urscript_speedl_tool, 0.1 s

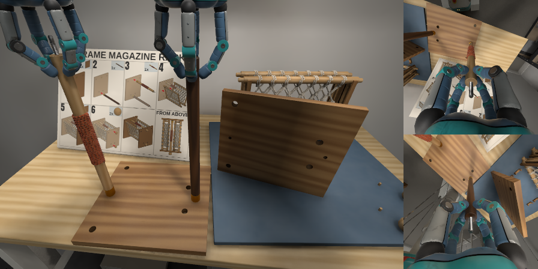R -13 81 284, 0 100 1, 100 0 -4, 15, tips 0 -14 123, 14 0 124, 0 14 123, -14 0 123. L -207 80 300, 0 100 0, -56 0 -83, 15, tips 0 15 123, 14 0 123, 0 -13 123, -14 0 122. Base. Head -16 34. Camera 381, 0 56 83, 100 0 0

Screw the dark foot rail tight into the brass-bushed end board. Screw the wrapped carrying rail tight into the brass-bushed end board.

speedl(in_tool([0.000, 0.000, 0.000, 0.00, 0.00, -0.25]), a=5) # right
rq_move(227) # right
set_thumb([0.000, -0.041, 0.015]) # right
set_index([0.046, 0.005, 0.020]) # right
set_middle([0.000, 0.041, 0.020]) # right
set_ring([-0.050, 0.005, 0.020]) # right
speedl(in_tool([-0.002, 0.003, 0.000, -0.01, 0.01, -0.04]), a=5) # left
rq_move(227) # left
set_thumb([0.000, 0.036, 0.011]) # left
set_index([0.046, -0.005, 0.016]) # left
set_middle([0.000, -0.046, 0.015]) # left
set_ring([-0.041, -0.005, 0.015]) # left
set_base([0.000, 0.000, 0.00])
set_head([0.00, 0.00])
